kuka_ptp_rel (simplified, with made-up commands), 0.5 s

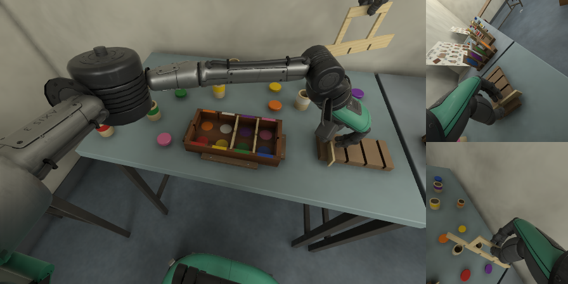R joints 108 38 -75 70 86 -74 6, 668 -172 263, -1 1 -100, 89 45 -1, 1, tips 15 37 124, 24 52 126, 6 54 125, -10 42 56, -22 41 51. L joints 89 8 -88 82 81 -51 -20, 492 -179 42, 17 0 -98, -1 100 0, 18, tips 15 -30 124, 24 -63 125, 7 -63 126, -10 -40 65, -22 -39 59. Torso joints 194. Base. Camera 158 20 430, 56 18 -81, 24 -97 -5

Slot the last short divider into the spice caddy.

R: GRIP(0.0)
L: PTP_REL {A1 -0.46, A2 -0.17, A3 -0.25, A4 -0.36, A5 -0.29, A6 0.41, A7 -0.18}
L: GRIP(8.1)
L: SET_thumb({thumb_x 0.0, thumb_y -4.9, thumb_z 0.0})
L: SET_index({index_x 0.0, index_y 4.6, index_z 0.0})
L: SET_middle({middle_x -1.0, middle_y 6.1, middle_z -1.0})
